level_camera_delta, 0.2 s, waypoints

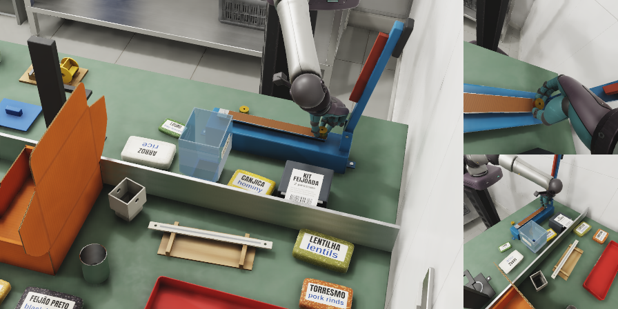R 270 1132 1220, 1 100 1, 67 -1 74, 19, tips 17 29 124, 24 63 125, 6 64 125, -10 42 56, -22 42 51. Base. Camera 2055, 3 71 70, 100 -4 0

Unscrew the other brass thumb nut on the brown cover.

R501500501501481500485t498516495i499495499m500493497r500500500l500500500 B500500500
